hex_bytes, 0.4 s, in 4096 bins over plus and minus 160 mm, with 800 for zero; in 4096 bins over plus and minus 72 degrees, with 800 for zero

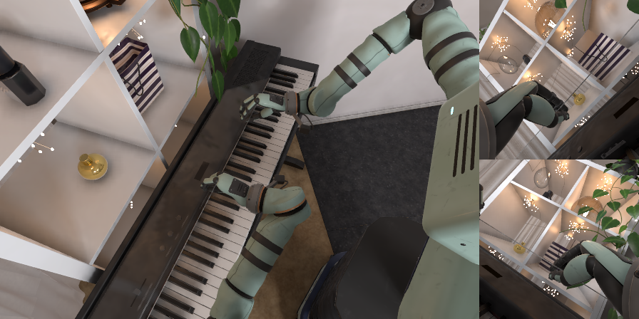R -19 625 505, -77 63 -13, -64 -74 21, 0, tips 13 33 104, 18 43 106, 3 44 105. L -107 626 295, -71 68 20, 63 73 -25, 0, tips 13 -33 104, 18 -44 105, 5 -44 105. Camera 1450, -5 86 51, 100 5 0

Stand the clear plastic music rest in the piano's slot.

7EA80C815800800800FE88008008008008008008008008008027EC81C800800800FFF80D8037FF8008008007F880E7F3
